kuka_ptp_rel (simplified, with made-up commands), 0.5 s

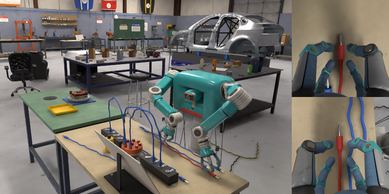R joints 81 -2 -88 67 81 -104 -44, 364 1 50, -2 -50 -86, -66 66 -37, 38, tips 0 -26 123, 26 0 123, 0 25 123, -25 0 123. L joints 89 63 -126 111 67 -70 -64, 388 437 40, 3 52 -85, 74 56 37, 36, tips 0 24 123, 25 0 123, 0 -25 123, -26 0 123. Torso joints 488. Base. Camera 1433 1184 803, -58 -76 -28, -80 60 2

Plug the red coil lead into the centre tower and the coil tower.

R: PTP_REL {A1 -0.80, A2 1.24, A3 -5.96, A4 0.71, A5 1.51, A6 4.55, A7 -0.81}
R: GRIP(35.0)
R: SET_thumb({thumb_x 0.0, thumb_y -2.1, thumb_z 1.8})
R: SET_index({index_x 2.7, index_y 0.0, index_z 2.3})
R: SET_middle({middle_x 0.0, middle_y 4.0, middle_z 2.5})
R: SET_ring({ring_x -4.6, ring_y 0.0, ring_z 2.4})
L: PTP_REL {A1 -2.92, A2 -1.41, A3 -0.31, A4 -2.99, A5 -1.66, A6 2.05, A7 0.22}
L: GRIP(34.0)
L: SET_thumb({thumb_x 0.0, thumb_y 2.0, thumb_z 1.0})
L: SET_index({index_x 3.4, index_y 0.0, index_z 1.2})
L: SET_middle({middle_x 0.0, middle_y -3.6, middle_z 1.2})
L: SET_ring({ring_x -2.5, ring_y 0.0, ring_z 1.3})
